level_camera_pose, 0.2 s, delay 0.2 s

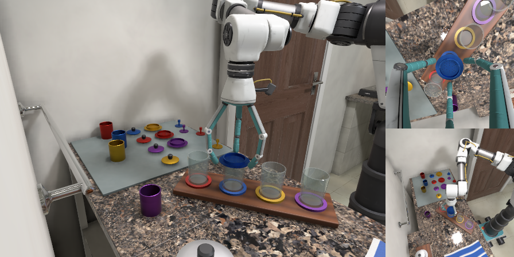R 107 291 567, 0 100 0, -25 0 -97, 83, tips 0 -48 200, 41 24 199, -42 24 200. Base. Camera 1310, 0 35 94, 100 -1 0
R527573392500600500475500403083t500500500i500500500m500500500 B500500500

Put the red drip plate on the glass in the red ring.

R524565397500600500476500403082i500501501m501500500
